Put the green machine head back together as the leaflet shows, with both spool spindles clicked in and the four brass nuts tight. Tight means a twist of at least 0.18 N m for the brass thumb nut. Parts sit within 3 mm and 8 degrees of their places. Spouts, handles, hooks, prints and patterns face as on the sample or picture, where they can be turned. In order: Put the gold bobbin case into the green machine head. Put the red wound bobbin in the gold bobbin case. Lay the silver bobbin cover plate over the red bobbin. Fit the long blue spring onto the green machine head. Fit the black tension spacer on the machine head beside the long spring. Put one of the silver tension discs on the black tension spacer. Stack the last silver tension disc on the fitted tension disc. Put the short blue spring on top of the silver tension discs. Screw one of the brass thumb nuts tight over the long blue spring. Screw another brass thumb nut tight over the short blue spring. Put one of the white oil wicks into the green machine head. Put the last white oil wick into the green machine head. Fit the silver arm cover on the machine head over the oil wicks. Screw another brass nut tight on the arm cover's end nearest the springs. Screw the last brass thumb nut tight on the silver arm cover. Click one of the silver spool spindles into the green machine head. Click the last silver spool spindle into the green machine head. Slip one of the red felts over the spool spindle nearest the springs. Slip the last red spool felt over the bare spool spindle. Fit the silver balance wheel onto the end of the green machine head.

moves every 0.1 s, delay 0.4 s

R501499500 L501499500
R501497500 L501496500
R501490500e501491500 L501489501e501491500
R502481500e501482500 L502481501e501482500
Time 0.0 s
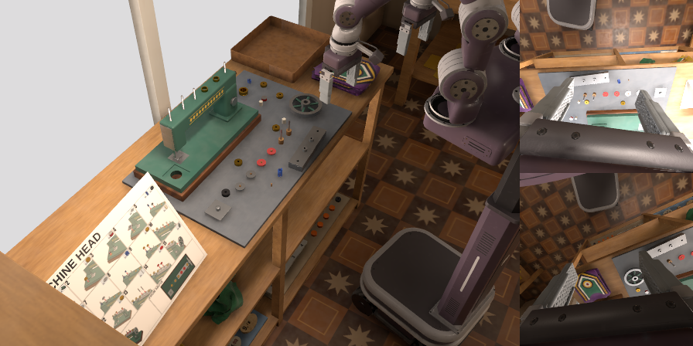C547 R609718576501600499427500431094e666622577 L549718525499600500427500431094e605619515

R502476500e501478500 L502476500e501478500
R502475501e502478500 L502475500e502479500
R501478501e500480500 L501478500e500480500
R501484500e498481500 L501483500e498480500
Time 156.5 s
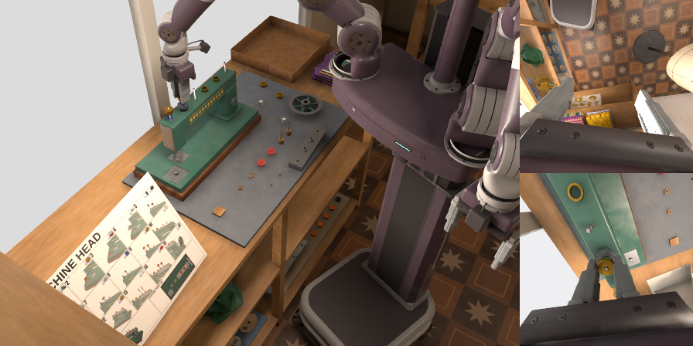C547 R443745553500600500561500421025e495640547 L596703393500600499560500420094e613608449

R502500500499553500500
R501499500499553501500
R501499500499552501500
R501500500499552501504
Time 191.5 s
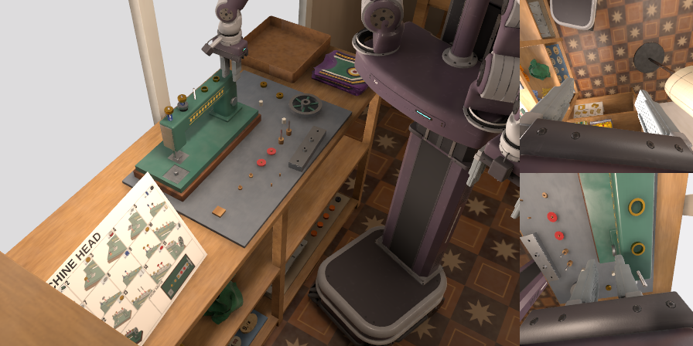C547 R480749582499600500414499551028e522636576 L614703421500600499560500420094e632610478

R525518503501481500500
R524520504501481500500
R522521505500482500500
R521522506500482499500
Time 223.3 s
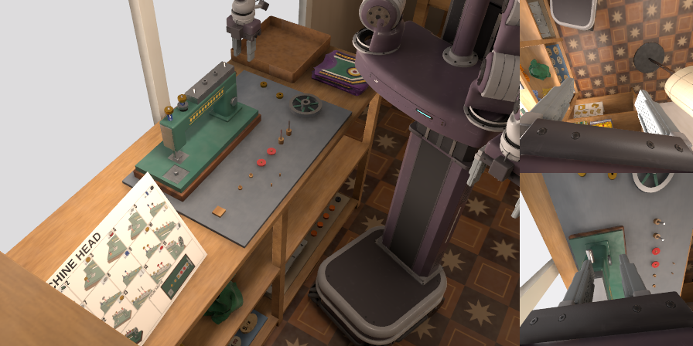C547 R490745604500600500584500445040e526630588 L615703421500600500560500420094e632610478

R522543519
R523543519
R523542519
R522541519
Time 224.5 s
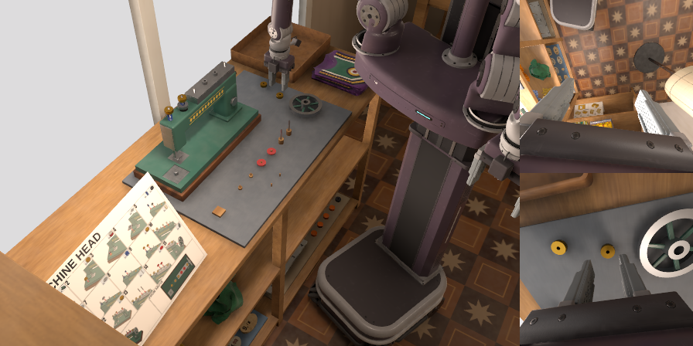C547 R518795629500600500583500445040e527668618 L614703422500600499560500420094e632611479

R500499499
hold
hold
R500499499
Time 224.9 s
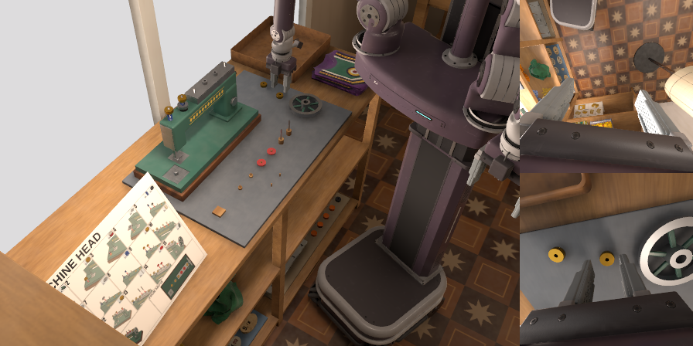C547 R519797630500600500583500445040e528670620 L615703421500600499560500420094e632611479

hold
R500500499
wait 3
R501503499
R500508498
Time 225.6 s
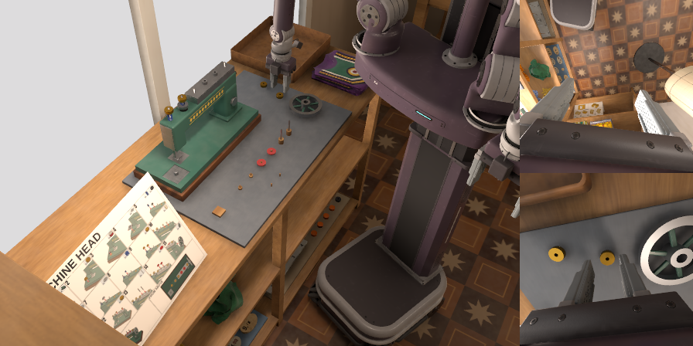C547 R518797629500600500583500445040e528670620 L615703421500600499560500420094e632611479

R500513497
R500516498
R501514498
R501509499
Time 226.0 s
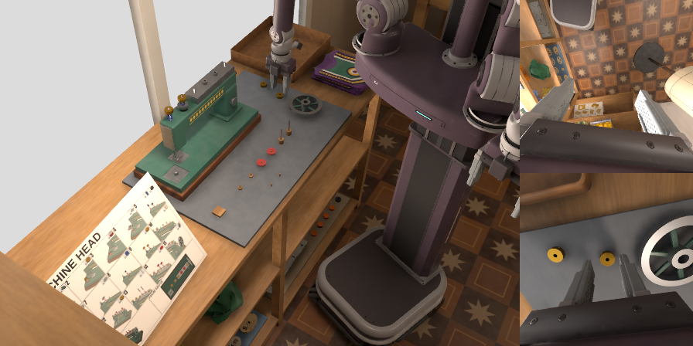C547 R518798629500600500583500445040e527671620 L615703421500600499560500420094e632611479

R501504500
hold
R500499499
R500499499500500500460
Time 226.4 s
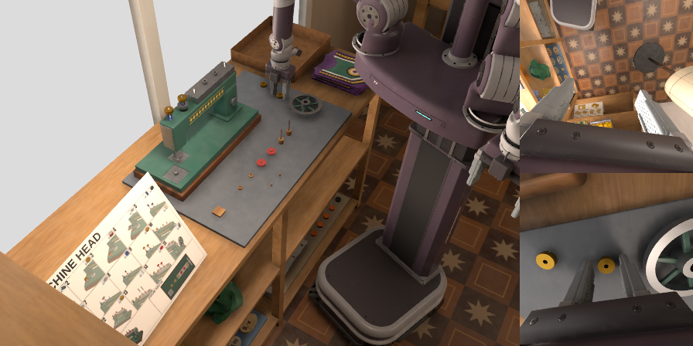C547 R518804629500600500583500445040e527678620 L614703422500600499560500420094e632611479

hold
hold
hold
hold
hold
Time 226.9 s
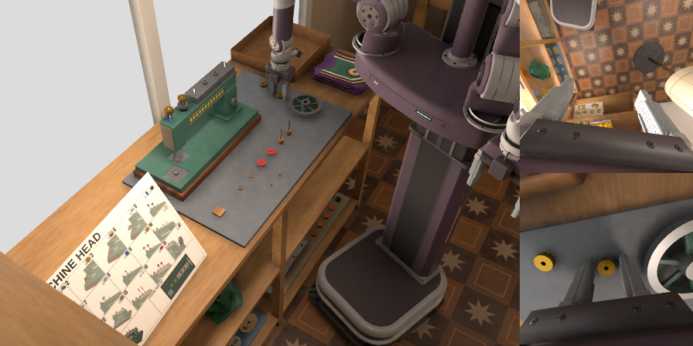C547 R518805629500600500583500445040e527679620 L615703422500600499560500420094e632611479

R501494499
R500489498
R496482493
R491476487
R485471478
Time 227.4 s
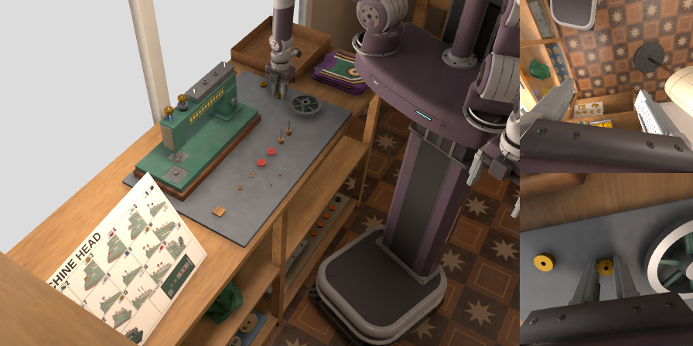C547 R518805629500600500583500445024e527679620 L615703422500600499560500420094e632611479

R480468471
R478466467
R477465466499500500500
R476465466
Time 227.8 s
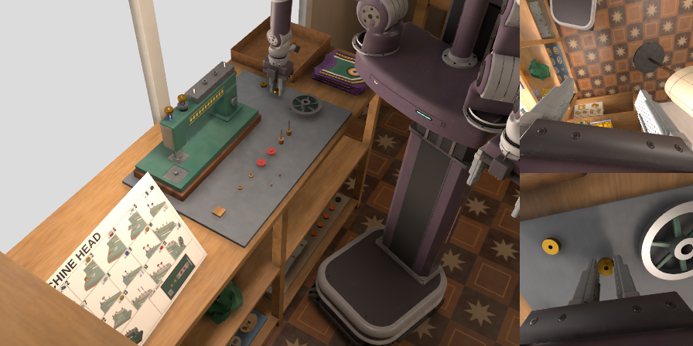C547 R515797625500600501583500445024e525672617 L615703422500600499560499420094e632611479

R476465466e496484482 Le499494497
R476464466
R476464465
R477464466
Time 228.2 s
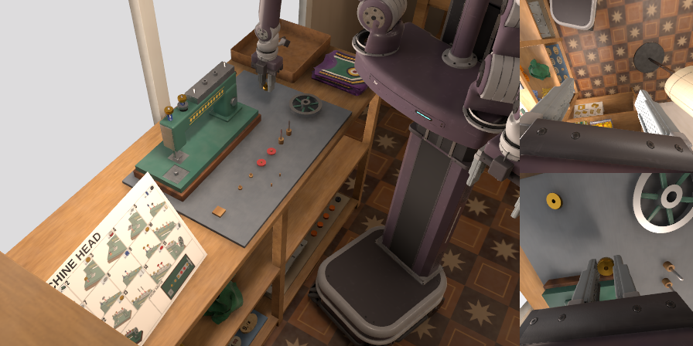C547 R505782611500600501583500445024e520658604 L614703421500600499560499420094e632611479

R476464467
R476464467
R476464467
R476464467
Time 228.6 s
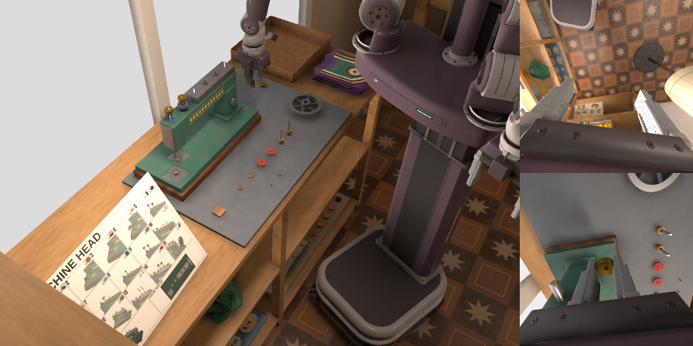C547 R494767597500600501583500445024e518645590 L614703421500600499560499420094e632610478

R476464467
R475465467
R473467468
R469475473
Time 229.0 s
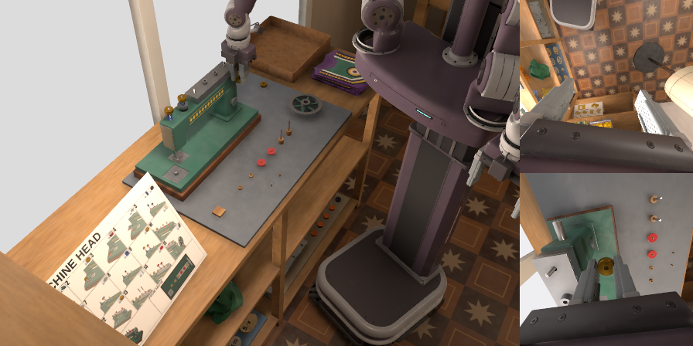C547 R485753585500600501583500445024e519635578 L614703421500600499560499420094e632610478

R464486478
R460497485
R460505491
R468509495
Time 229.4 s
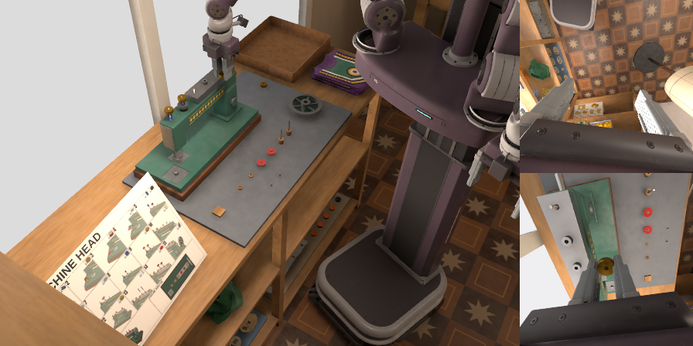C547 R471737569500600501584500445024e521630568 L615703421500600499560500420094e632610478

R478510497
R490509498
R498508499
R501505500
